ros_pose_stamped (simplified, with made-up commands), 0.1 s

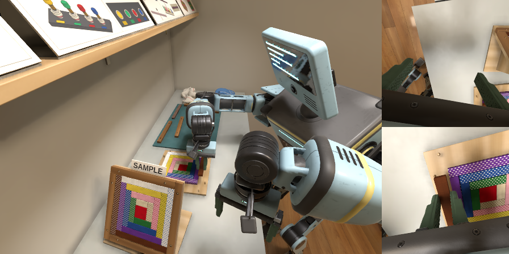R 533 -124 87, 0 0 -100, 84 -54 0, 19. L 580 209 226, 0 -1 -100, 60 -80 0, 110. Base. Camera 779 404 666, -30 -78 -55, -92 38 -3
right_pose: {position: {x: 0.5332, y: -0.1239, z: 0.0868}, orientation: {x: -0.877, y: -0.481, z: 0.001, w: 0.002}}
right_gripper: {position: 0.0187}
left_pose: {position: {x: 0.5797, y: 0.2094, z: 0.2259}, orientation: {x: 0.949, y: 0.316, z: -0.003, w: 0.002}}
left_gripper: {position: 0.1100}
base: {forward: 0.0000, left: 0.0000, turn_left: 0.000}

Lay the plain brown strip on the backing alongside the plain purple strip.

right_pose: {position: {x: 0.5332, y: -0.1239, z: 0.0818}, orientation: {x: -0.877, y: -0.481, z: 0.001, w: 0.002}}
right_gripper: {position: 0.0128}
left_pose: {position: {x: 0.5797, y: 0.2098, z: 0.2258}, orientation: {x: 0.949, y: 0.316, z: -0.003, w: 0.002}}
base: {forward: 0.0001, left: 0.0000, turn_left: 0.000}
